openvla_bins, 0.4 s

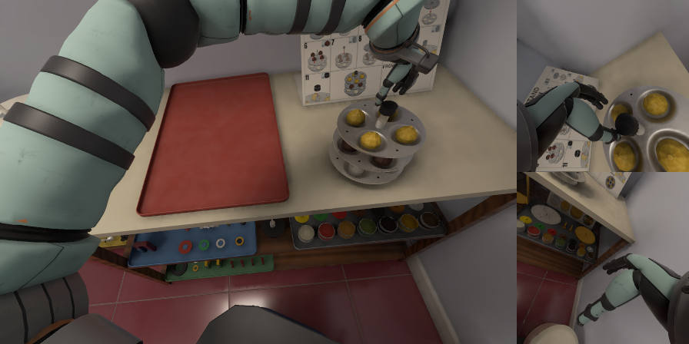R 485 271 279, 0 62 79, 38 -73 57, 81, tips 13 -10 103, 18 89 104, 3 90 105. L 271 -159 438, 9 58 81, -80 53 -28, 48, tips 10 -7 104, 20 -67 105, 5 -67 106. Base. Head 22 41. Camera 473, -9 -58 -81

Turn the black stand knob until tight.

128 128 128 128 128 128 255 128 128 128 128 128 128 128 128 128 145 131 124 128 128 128 134 129 126 128 128 128 128 128 128 128 128 128 128 128 128
